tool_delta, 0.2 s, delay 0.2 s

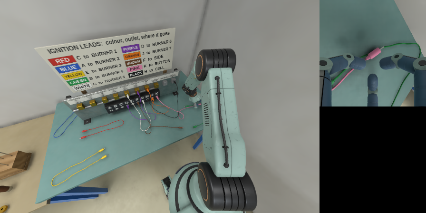R 323 686 584, 51 85 14, 62 -25 -75, 26, tips 0 -21 132, 18 11 133, -18 10 133. Base. Camera 1547, 0 78 62, 100 0 0

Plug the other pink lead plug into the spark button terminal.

R511504533501501496499t500500500i500500500m500500500 B500500500
